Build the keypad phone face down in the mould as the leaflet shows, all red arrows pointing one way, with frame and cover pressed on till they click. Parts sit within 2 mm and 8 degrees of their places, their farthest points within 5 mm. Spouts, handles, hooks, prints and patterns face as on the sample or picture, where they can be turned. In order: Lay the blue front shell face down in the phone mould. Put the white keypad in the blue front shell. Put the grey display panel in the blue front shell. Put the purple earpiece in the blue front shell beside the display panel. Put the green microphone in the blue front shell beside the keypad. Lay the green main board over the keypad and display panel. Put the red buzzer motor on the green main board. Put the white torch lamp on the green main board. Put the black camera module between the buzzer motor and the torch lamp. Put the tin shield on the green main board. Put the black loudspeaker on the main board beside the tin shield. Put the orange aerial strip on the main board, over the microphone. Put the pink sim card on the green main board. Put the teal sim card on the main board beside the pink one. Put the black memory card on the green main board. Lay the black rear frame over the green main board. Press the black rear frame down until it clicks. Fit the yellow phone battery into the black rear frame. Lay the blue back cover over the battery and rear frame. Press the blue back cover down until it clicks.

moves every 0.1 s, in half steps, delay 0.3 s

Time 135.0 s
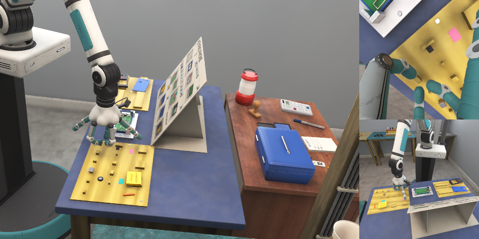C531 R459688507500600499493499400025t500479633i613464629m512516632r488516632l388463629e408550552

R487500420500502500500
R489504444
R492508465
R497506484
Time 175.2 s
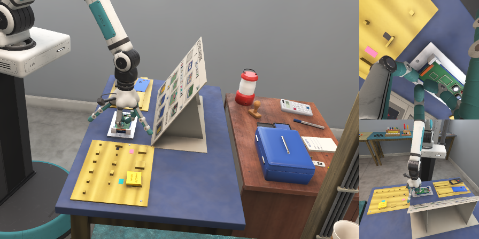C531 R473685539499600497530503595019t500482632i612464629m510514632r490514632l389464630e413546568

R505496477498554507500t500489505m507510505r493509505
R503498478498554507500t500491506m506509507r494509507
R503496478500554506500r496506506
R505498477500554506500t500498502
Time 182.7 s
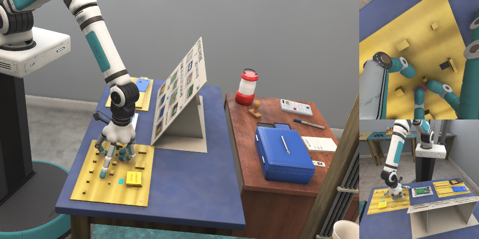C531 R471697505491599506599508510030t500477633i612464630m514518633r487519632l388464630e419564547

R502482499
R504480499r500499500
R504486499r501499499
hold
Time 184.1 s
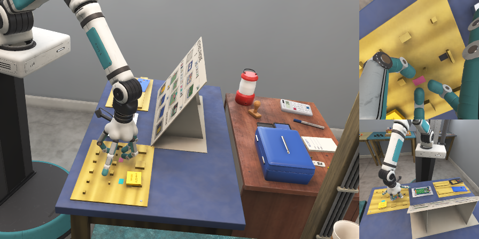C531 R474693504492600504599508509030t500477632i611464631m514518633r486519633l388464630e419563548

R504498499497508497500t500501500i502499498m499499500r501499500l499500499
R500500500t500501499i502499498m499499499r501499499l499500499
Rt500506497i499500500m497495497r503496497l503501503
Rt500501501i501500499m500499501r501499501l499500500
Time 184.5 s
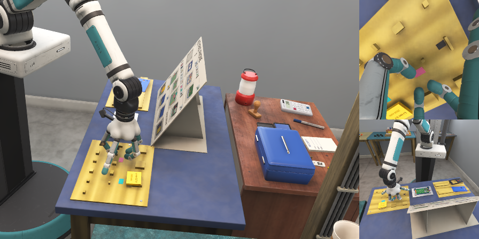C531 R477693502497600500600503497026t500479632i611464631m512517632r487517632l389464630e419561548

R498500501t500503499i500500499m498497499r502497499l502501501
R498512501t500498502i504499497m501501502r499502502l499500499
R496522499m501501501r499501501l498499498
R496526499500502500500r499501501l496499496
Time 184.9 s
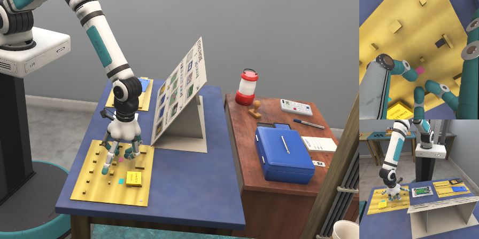C531 R477693502498600500600502496019t500483630i609465633m510514631r489515631l389464631e419561548

R498520501
R498512501l498499498
Rl497499497
Rm500501501
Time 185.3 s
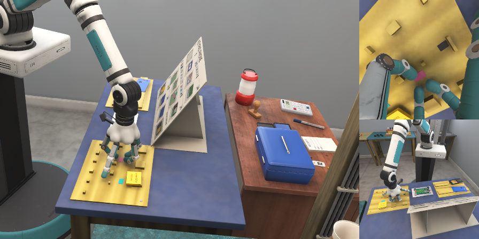C531 R477698502498600500600502495022t500481632i612464630m511515632r489516632l389464631e420564547

Rr500501501l499499498
Rt500501500m499500501r501500501
Rt500505500m497497501r502497501
hold
Rt500505501m497497501r503497501
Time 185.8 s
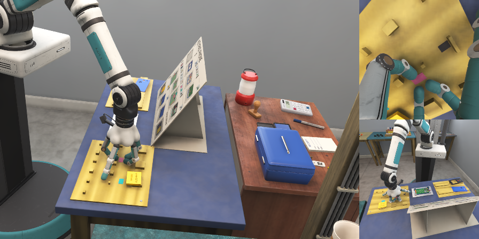C531 R477698502498600500600502495022t500481632i613464629m511515632r489515632l389464631e420564547

Rt500505500m497497500r503497500
Rt500500499m499500500r500501500
Rt500502497i498501502m499498498r501498498l497500498
Ri494502505r500498498l500501500
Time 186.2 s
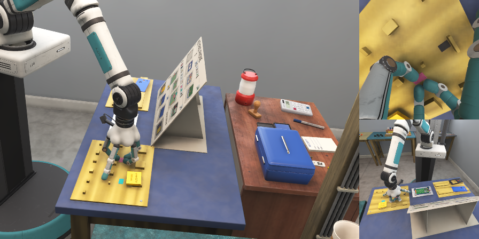C531 R477698502498600500600502495014t500485633i613464629m509512633r491512633l391464633e420564547

Rl501501501
Rt500503499i494502505l503501502
Ri494502505l505501504
hold
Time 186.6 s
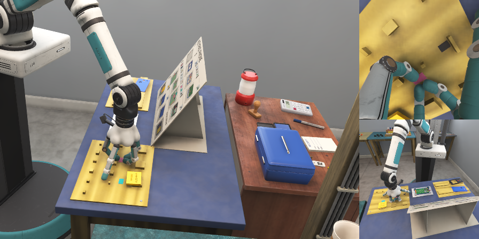C531 R477698502498600500600502495013t500485632i609465632m508512632r492512632l391465633e420565547

Ri495501504m500497499l506502504
Ri496501503l504501503
R498498501i497501502l504501503
R499492503i498500501r500498500l506502504
R497476503l504501503
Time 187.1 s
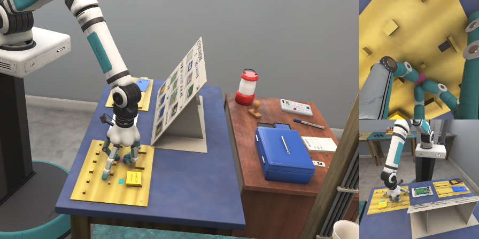C531 R477698502498600500600502495013t500485633i606466636m508512632r491512632l394466635e420565547

R496460512i497501502m501498499r499499500l503501502
R493454541i499500501
R489458572
R484472594500498500500r501500499l499500499
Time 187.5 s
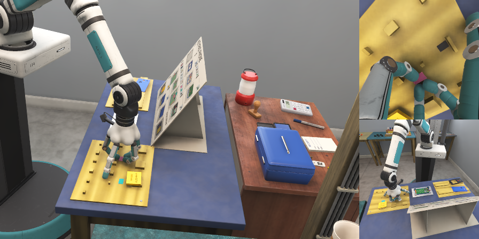C531 R477696503497600500600503495013t500485633i604466637m508512632r492512632l398467637e419563548

R483486605499496498500
R484494607i501500499r501500500
R484498607501498497500
R481500606
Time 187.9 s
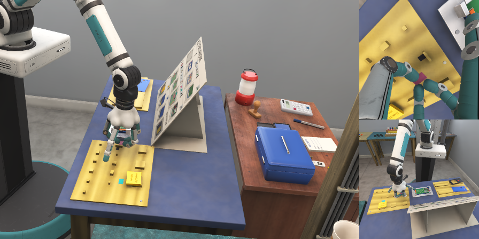C531 R474688519498600500600502496013t500486633i603466638m509512632r491512632l398467638e415551559

R482502601502498499500
R484508590502498499500
R487516574502498499500
R491522548
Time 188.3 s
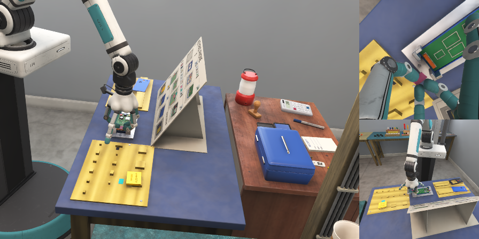C531 R471688542500600499600500498013t500486633i604466637m509512632r492512632l397467637e413545570

R494524525
R496514508
R498504501
hold
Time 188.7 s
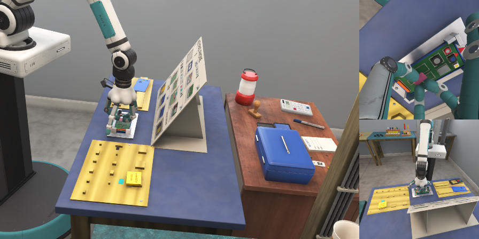C531 R469692556500600500600500499013t500486633i604466637m509512632r492512632l397467637e415545574

hold
R497500499502508499500
R495502498504514499500
R494504496506518498500
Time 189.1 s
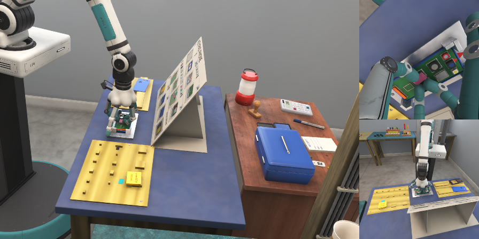C531 R469693557500600500600500499013t500486633i604466637m509512632r492512632l397467637e416546574

R497504497506516498500
R497502499504510499500m498498499l499499500
R497498499
hold
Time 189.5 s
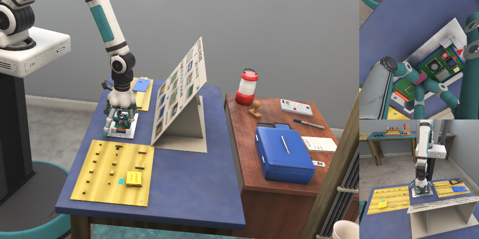C531 R469694556501600503599499487013t500486633i604466637m509512632r492512632l397467637e416546573

hold
Rt500501499m499498499l499500499
Rm500499500l499500500
Rt500499500m501500500r500501500
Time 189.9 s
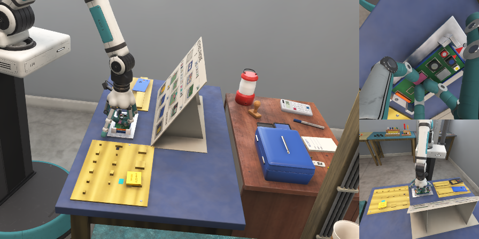C531 R468694556501600504599499486013t500486633i604466637m509512633r492512632l396466637e416546572

Rm501501500r499501500
Rt500498500
Rt500497500i504499497m501502500r498502500l496499497
Ri506498495r499501500l493498494
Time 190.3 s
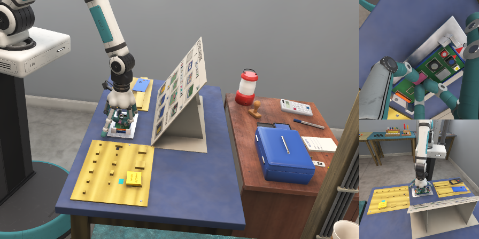C531 R468694556501600504599499486014t500485633i604466637m509512633r492513632l396466637e416546572

Ri507498494
Rl494498494
Ri504499497l496499497
Ri502499498l496499496
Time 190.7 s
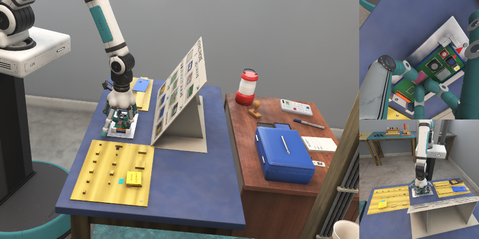C531 R468694556501600504599499486018t500483633i609465633m510514633r490514632l392465634e416546572

hold
Rl497499497
R497496499t500498500i503499497m501501500r499501500
R499482498t500495500i504499496m503504500r497504500
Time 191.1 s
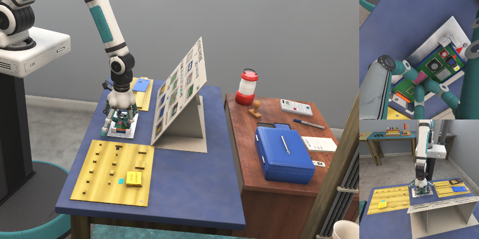C531 R468694556501600504599499486018t500483633i612464630m510514633r490514632l390464631e416546572

R501464491t500492500m505507500r495507500
R505456466499500496500t500490500m506508500r493509500
R512458437498498494500t500489501m507509501r493509502
R517472414497496492500t500489505m507509505r493509506
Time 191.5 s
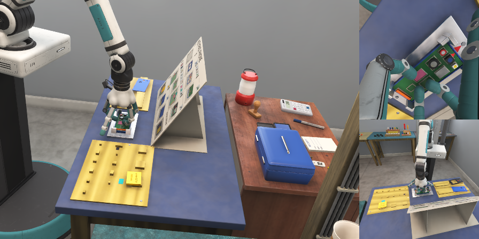C531 R469691556501600504599499486027t500478633i610464632m513518633r488517632l387464629e413544573

R522486404499496490500t500491508m507510509r493509509
R523494401498496488500t500493508m505508509r494508509
R523498401495494487500r497505505
R521498402495494485500
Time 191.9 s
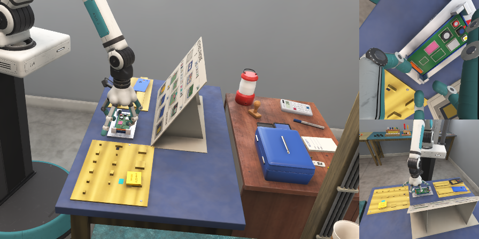C531 R473685539507600503599493488055t500464638i610465632m521529638r479528638l387464629e410544567

R521498402497494484500
R521498402497494484500
R521498402497496484500
R521498402497496484500t500499500
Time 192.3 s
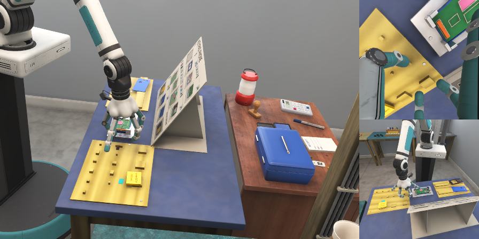C531 R478684520516599501598484492065t500461643i610465632m524533643r476533643l387464629e411547560

R521498402497496486500
R522500404496496489500
R521504408496496489500
R518512422499496490500
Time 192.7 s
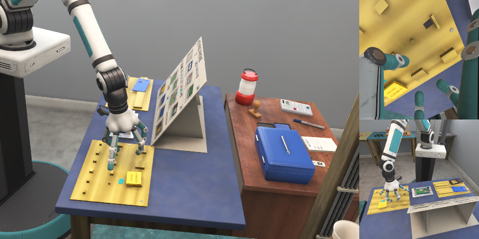C531 R483684496527596501596473496065t500460643i610465632m524533643r476533643l387464629e411555547

R513518439499498492500
R508522461
R504524482
R500518494
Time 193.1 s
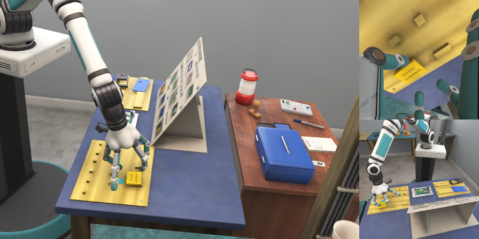C531 R487686480533594501594467499066t500460643i610465632m524534643r476533643l387464629e412563539

R499508498
R498504501
R499504503
R499502503
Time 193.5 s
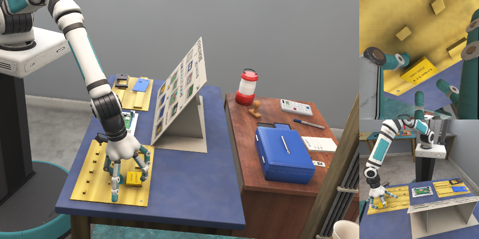C531 R488691476534594500594466499066t500460643i610465632m524534643r476533643l387464629e413569535

Rt500499501
hold
Rt500498501
R498500501
R492500503t500497501
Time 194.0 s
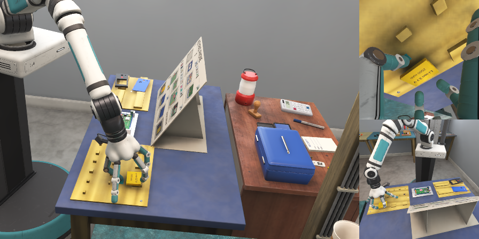C531 R488692476534594500594466499065t500460643i610465632m524534643r476533643l387464629e413569535

R484500503
R480500503
R477500501t500497501
R477500501
R478500503t500496501
